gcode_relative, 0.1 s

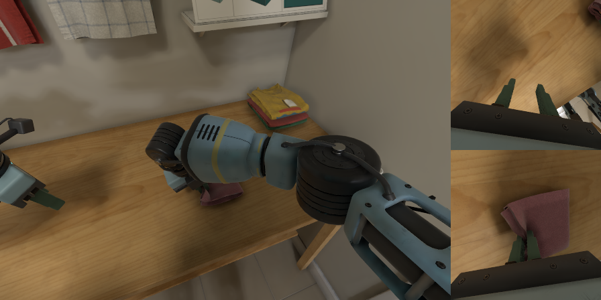R 544 63 21, 16 -26 -95, 40 -86 31, 7. L 430 363 145, 21 -7 -97, -47 -88 -4, 43. Base. Head 0 45. Camera 191 0 522, 71 0 -71, 0 -100 0

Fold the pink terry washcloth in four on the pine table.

T1 G91 G1 X0.9 Y-1.0 Z4.4 A0.0 B0.0 C0.0 S4.8
